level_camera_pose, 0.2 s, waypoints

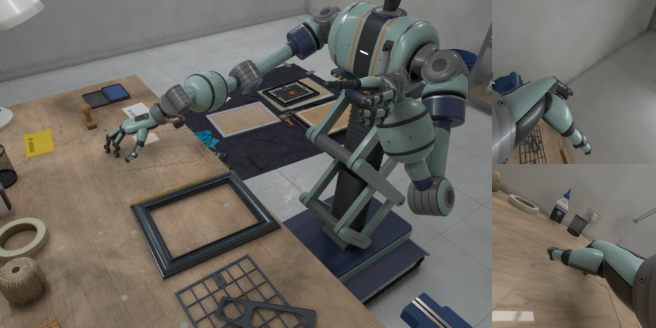R -339 681 899, -31 94 -14, -92 -34 -21, 22, tips 82 56 96, 21 80 125, 4 106 125, -12 79 122. L 189 344 638, -93 -13 -35, -36 12 92, 96, tips 15 12 123, 21 -106 124, 4 -106 125, -13 -107 122. Camera 682, 0 62 78, 100 0 0
R415670475469594486408466479022t500500500i500500500m500500500r500500500 L547586410407487465464512592096t500500500i500500500m500500500r500500500

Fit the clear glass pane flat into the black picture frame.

R420671476469594486408467479021t496498504i499494500r500499500
